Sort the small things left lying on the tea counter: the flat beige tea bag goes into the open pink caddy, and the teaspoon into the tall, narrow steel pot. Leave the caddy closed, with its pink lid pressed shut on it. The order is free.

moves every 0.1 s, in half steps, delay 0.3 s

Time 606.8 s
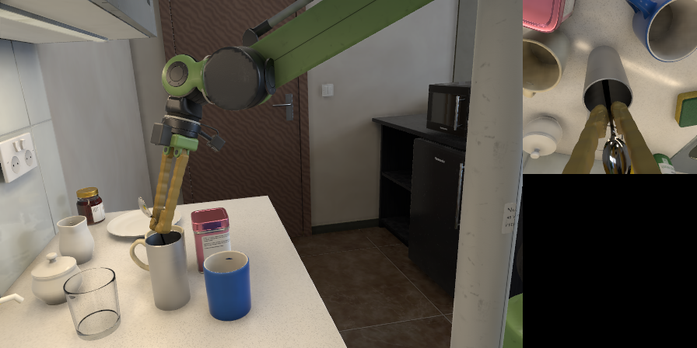C516 R451568403474593474569500428004e589453368

R501530497
R499516498
hold
hold
R501498497500500500510
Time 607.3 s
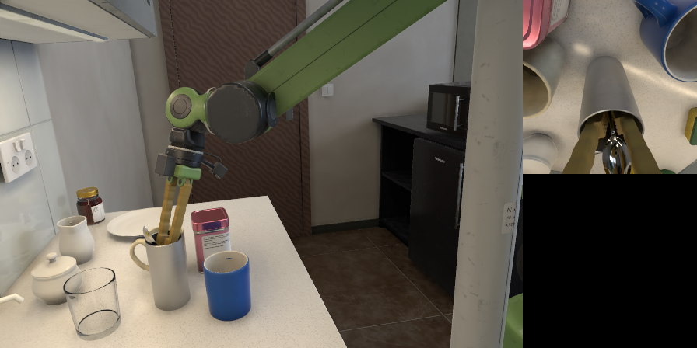C516 R451580403474593474570500428004e583455370

R500498496500500500507
hold
R499498498
R500496500
R503484501
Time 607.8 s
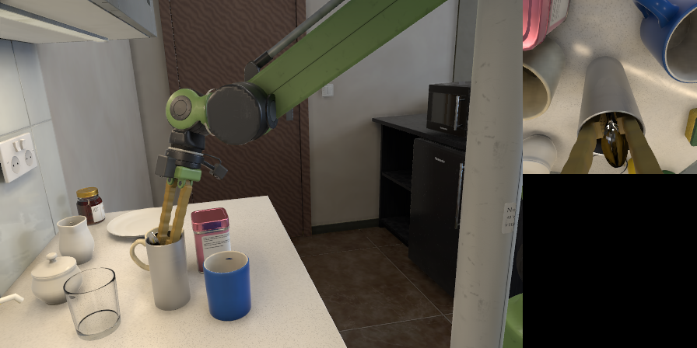C516 R451580403474593474570500428012e583455370

R508470503
R511454506
R512440508500500500540
R514432511500500500540
R515428513500500500540
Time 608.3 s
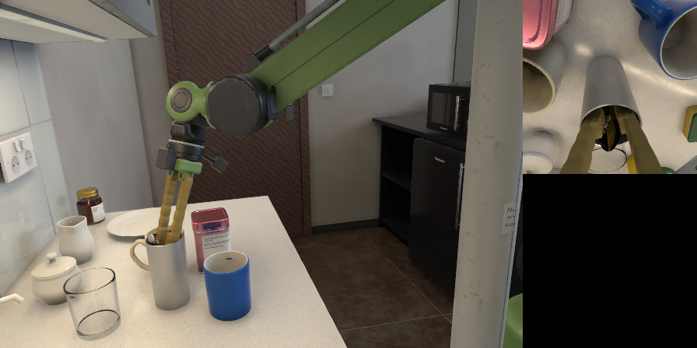C516 R452576404474593474570500428013e585454370

R516428511500500500540
R515432509501500502540
R510448507501500502540
R506466504500500500540
R502484499500500500540
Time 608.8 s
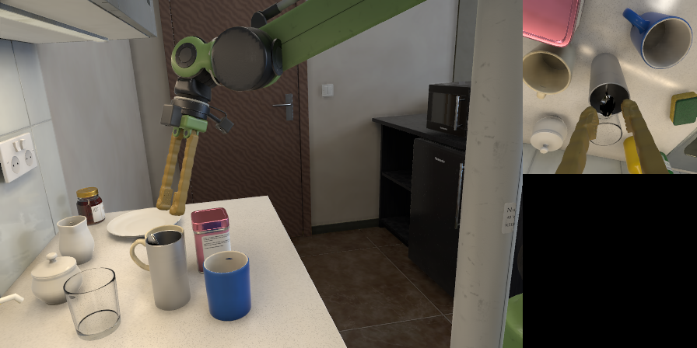C516 R455559408474593474570499428029e594453366

R501494497500502500540
hold
hold
hold
hold
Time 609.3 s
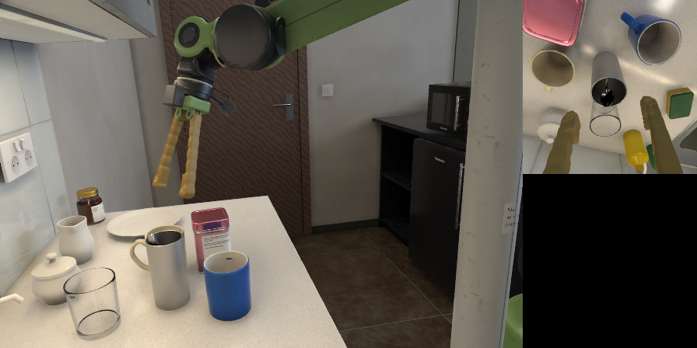C516 R457551409474593474569500428078e598452365

hold
hold
hold
hold
hold
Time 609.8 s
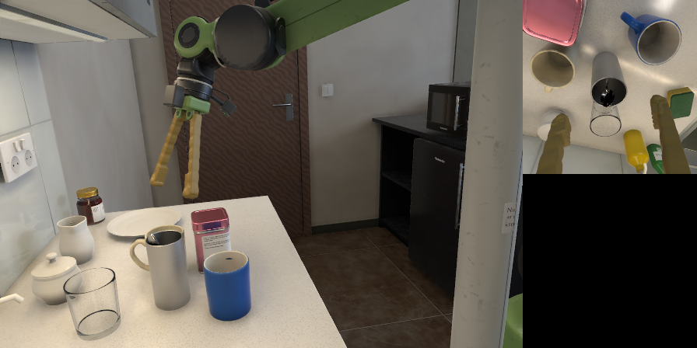C516 R457551409474593474569500428096e598452365

hold
hold
hold
hold
hold
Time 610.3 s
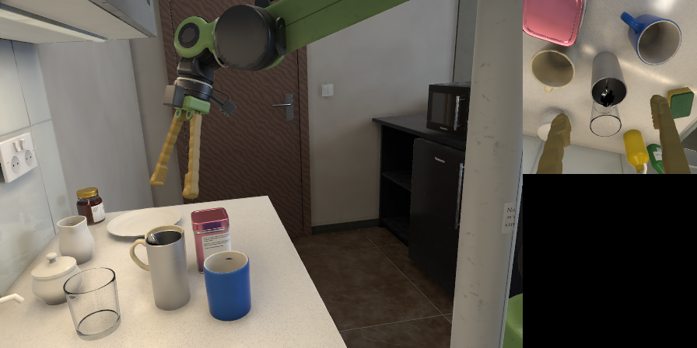C516 R457551409474593474569500428096e598452365

done
